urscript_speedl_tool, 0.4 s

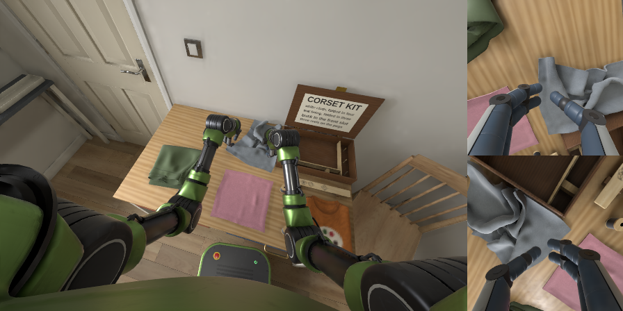R 172 735 487, 3 99 13, 36 11 -93, 10, tips 0 -15 146, 12 12 147, -12 12 146. L -3 734 547, 4 99 13, 67 -12 73, 12, tips 0 16 145, 12 -13 146, -12 -13 147. Base. Head 8 58. Camera 1669, 0 85 53, 100 0 0

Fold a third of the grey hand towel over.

speedl(in_tool([0.007, 0.010, 0.006, -0.05, -0.02, 0.00]), a=5) # right
rq_move(114) # right
set_thumb([0.000, -0.050, 0.000]) # right
set_index([0.000, 0.049, 0.000]) # right
set_middle([0.000, 0.054, 0.000]) # right
speedl(in_tool([0.014, 0.002, 0.010, 0.03, -0.01, 0.38]), a=5) # left
rq_move(113) # left
set_thumb([0.000, 0.048, 0.000]) # left
set_index([0.000, -0.046, 0.000]) # left
set_middle([0.000, -0.047, 0.000]) # left
set_base([0.000, 0.000, 0.000])
set_head([0.00, 0.00])
